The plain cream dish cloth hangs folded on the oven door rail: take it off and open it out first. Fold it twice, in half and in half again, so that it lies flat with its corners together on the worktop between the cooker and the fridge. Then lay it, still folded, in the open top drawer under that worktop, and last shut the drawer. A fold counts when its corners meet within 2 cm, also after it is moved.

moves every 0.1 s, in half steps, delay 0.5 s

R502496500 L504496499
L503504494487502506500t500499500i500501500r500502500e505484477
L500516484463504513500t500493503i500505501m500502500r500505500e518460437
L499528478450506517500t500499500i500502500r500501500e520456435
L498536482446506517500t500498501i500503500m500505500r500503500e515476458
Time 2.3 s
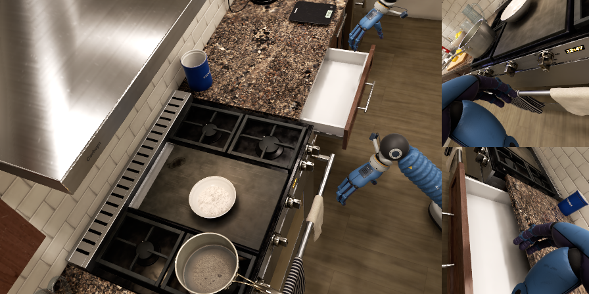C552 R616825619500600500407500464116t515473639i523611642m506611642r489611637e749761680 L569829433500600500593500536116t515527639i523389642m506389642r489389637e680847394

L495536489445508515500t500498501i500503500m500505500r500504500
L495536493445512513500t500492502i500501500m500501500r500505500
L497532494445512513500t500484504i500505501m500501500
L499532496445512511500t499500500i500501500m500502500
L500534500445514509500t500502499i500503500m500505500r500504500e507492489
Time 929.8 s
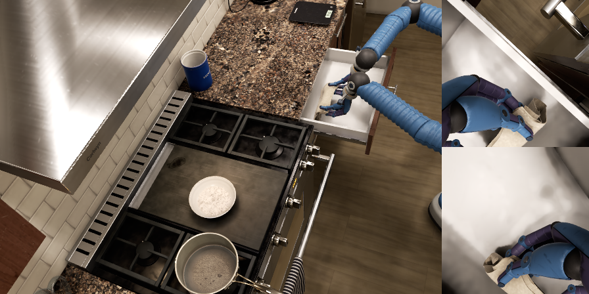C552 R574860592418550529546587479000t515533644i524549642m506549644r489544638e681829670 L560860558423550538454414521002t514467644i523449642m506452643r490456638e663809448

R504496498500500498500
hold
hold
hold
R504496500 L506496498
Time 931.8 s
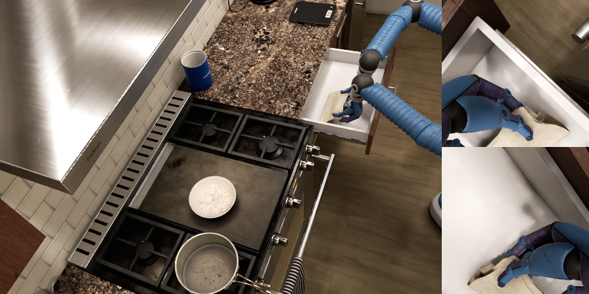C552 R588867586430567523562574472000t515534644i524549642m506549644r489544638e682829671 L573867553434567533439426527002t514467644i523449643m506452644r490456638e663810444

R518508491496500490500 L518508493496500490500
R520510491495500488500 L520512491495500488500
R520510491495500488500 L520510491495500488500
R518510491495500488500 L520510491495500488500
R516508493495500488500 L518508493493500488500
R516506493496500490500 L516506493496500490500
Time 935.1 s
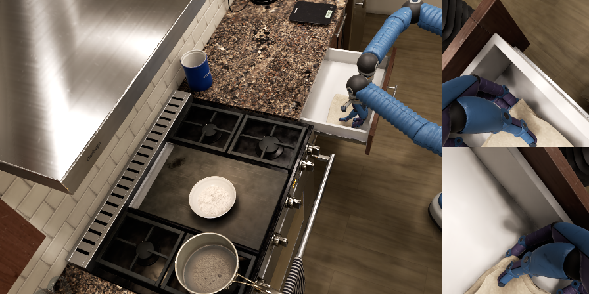C552 R597875582445582517575558467000t515534644i524549642m506549644r489543638e682830670 L582874548453584525423446534024t515478644i523439642m506439642r489438638e663813449

L504494498500500496500t500505500i500495500m500495500r500496500
Lt500501500i500498500m500498500r500498500
L504494498498500498500t500504500i500495500m500496500r500495500
L502492498t500502500i500498500m500498500r500498500
L502492498500500498500t500505499i500496500m500495500r500495500
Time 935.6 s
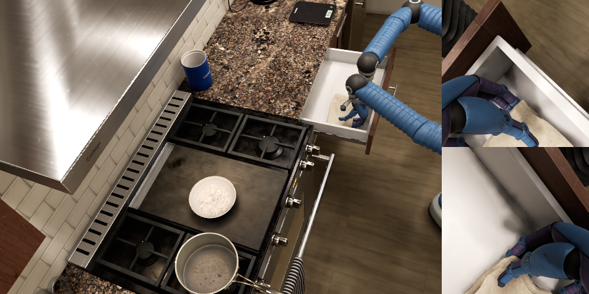C552 R597875582445582517575558467000t515534644i524549642m506549644r489543638e682830670 L583873548454586524422449535033t515482644i523435642m506435642r489434638e663812450

L504494498500500496500t500502500i500499500m500498500r500499500
L504494498498500496500t500505499i500496500m500496500r500496500
L504494500t500502500i500499500m500499500r500499500
L504494500498500498500t500504500i500496500m500496500r500496500
Lt500507499i500493500m500494500r500493500
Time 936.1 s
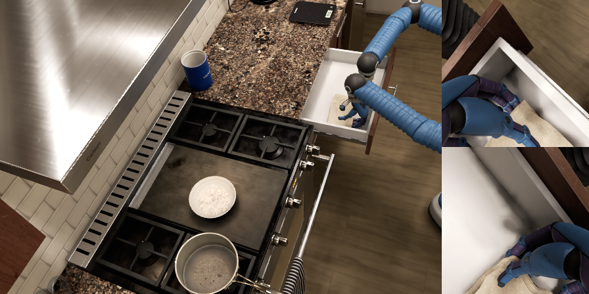C552 R597875582445582517575558467000t515534644i524549642m506549644r489543638e682830670 L583873548457587523420451535044t515488644i523429642m506429642r489429638e663812452

L504494498500500498500t500510498i500490500m500491500r500490500
Lt500509498i500491500m500492500r500491500
hold
hold
Lm500499500
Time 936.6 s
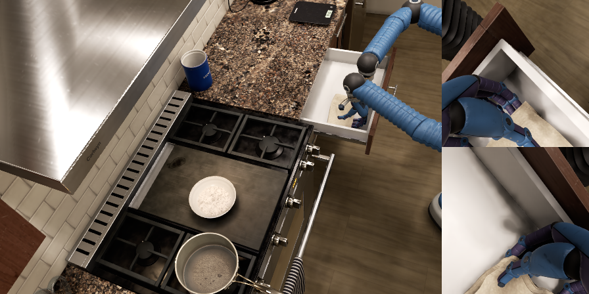C552 R597875582445582517575558467000t515534644i524549642m506549644r489543638e682830670 L583872548459589522419454536052t515492644i523425642m506425642r489425638e664812453

hold
hold
Lt500502500i500499500m500499500
L502494500500500502500r500499500
L502492500t501505499i500496500m500495500r500495500
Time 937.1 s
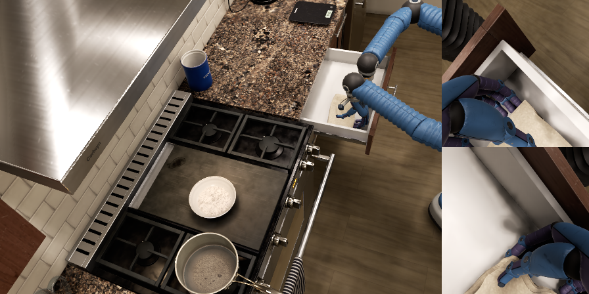C552 R597875582445582517575558467000t515534644i524549642m506549644r489543638e682830670 L583872548460589522419455536073t515502642i523414642m506415642r489413638e664812454

L502492498502500502500t501502499i500498500m500498500r500498500
L502494498t500504499i500496500m500496500r500496500
L502494500500500502500t500502500i500498500r500498500
L502492500500500502500t500505502i500495500m500495500r500495500
L502492500t500503502i500499500m500499500r500499500
L502492498502500502500t500503502i500496500m500496500r500496500
L502492500t500502500i500498500m500498500r500498500
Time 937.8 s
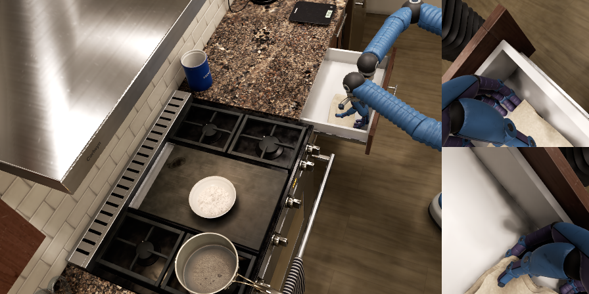C552 R597875582445582517575558467000t515534644i524549642m506549644r489543638e682830670 L583872548459588522419454536081t515507641i523411642m506411642r489410638e664811453

L500492498500500502500t500505497i500495500m500495500r500495499
L502494500500500504500t500504497i500499500m500499500r500499499
L502494500t500505498i500496500m500496500r500496500
Lt500505498i500494500m500494500r500494500
L502494498i500494500
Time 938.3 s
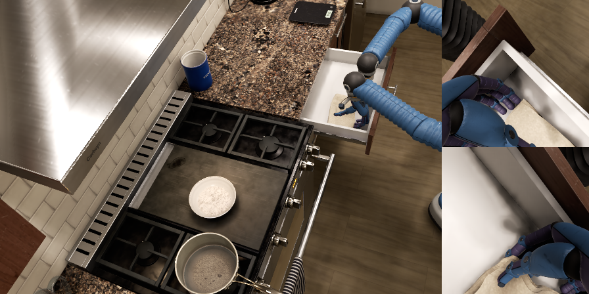C552 R597875582445582517575558467000t515534644i524549642m506549644r489543638e682830670 L583871548458588523420452535089t515511644i523407642m506407642r489406638e663811453

hold
Lt500501500
hold
Rt502526496i496487494
R502496498500500498500t501520498i497490496m500493496r500501499 L502492500
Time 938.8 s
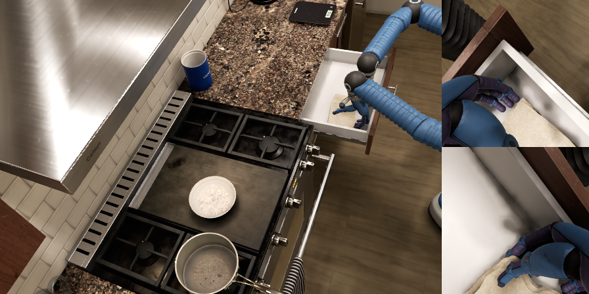C552 R597875582445582517575558467000t515534644i524549642m506549644r489543638e682830670 L583870548456587523421451535103t515518642i523400642m506400642r489399638e663810452

R500496500t501508499i498496498m500498497r500505499 L502488500502500502500
Rt500497500i499504499m500504498r500509499e498498498 L502488498
R500494500498500498500t500499500i499501500m500501499r501506500 L502488498
Rt500495501i500503500m500503499r500506500 L502488498
R500496500t500496500i500501500r500503500 L504490500
R500496500500500498500t500494501i500504500m500505500r500505500 L502488498
Rt500498500i500502500m500502500r500502500 L502488498500500502500
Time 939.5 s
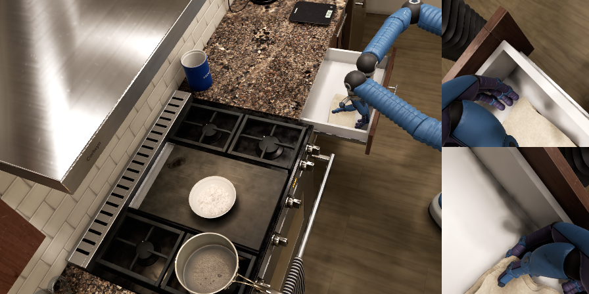C552 R597875582445582517575557467001t515534644i524550643m506550643r489545637e682831670 L582869548456587524421450535109t515521641i523397642m507397642r489396637e663810452

R500494498500500498500t500496500i500504500m500504500r500504500 L504488498
R502494498498500496500t500498500m500502500 L504486500t500499500i500501500m499500500r500501500
Rt500495500i500505500m500505500r500505500 L502484498
R502496500498500498500t500498500i500502500m500501500r500502500 L502486498500500502500t500499500m500501500
R502496500498500496500t500496500i500504500m500504500r500504500 L504486498i500501500
